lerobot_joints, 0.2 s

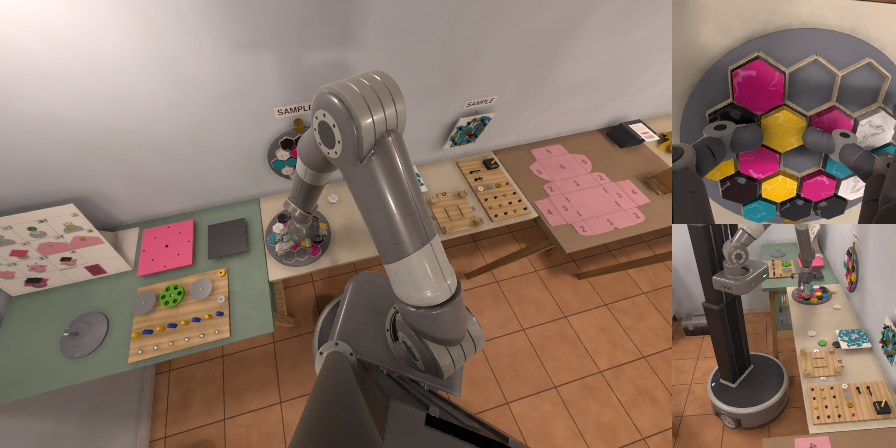R joints -50 44 11 120 -19 18 -56, 274 400 29, -4 6 -100, -54 84 7, 35, tips 0 -31 158, 30 110 168, 0 27 161, -30 111 168. Torso joints 831. Base. Head 19 64. Camera -2 177 878, 41 14 -90, 32 -95 0
{"j1.pos": -49.6, "j2.pos": 44.1, "j3.pos": 11.1, "j4.pos": 120.0, "j5.pos": -18.6, "j6.pos": 17.7, "j7.pos": -56.3, "grip.pos": 23, "thumb_x.pos": 0.0, "thumb_y.pos": -31.3, "thumb_z.pos": 158.1, "index_x.pos": 30.3, "index_y.pos": 110.3, "index_z.pos": 167.8, "middle_x.pos": 0.0, "middle_y.pos": 27.5, "middle_z.pos": 160.7, "ring_x.pos": -30.3, "ring_y.pos": 110.7, "ring_z.pos": 167.7, "t1.pos": 830.6, "forward.pos": 0.0, "left.pos": 0.0, "turn_left.pos": 0.0, "pan.pos": 18.7, "tilt.pos": 64.3}

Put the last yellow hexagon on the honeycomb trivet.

{"j1.pos": -49.5, "j2.pos": 43.9, "j3.pos": 11.1, "j4.pos": 120.0, "j5.pos": -18.6, "j6.pos": 17.8, "j7.pos": -56.3, "grip.pos": 21, "thumb_x.pos": 0.0, "thumb_y.pos": -30.3, "thumb_z.pos": 158.1, "index_x.pos": 30.3, "index_y.pos": 110.0, "index_z.pos": 168.0, "middle_x.pos": 0.0, "middle_y.pos": 26.5, "middle_z.pos": 160.7, "ring_x.pos": -30.3, "ring_y.pos": 110.3, "ring_z.pos": 168.0, "t1.pos": 830.6, "forward.pos": 0.1, "left.pos": 0.0, "turn_left.pos": 0.0, "pan.pos": 18.6, "tilt.pos": 64.2}
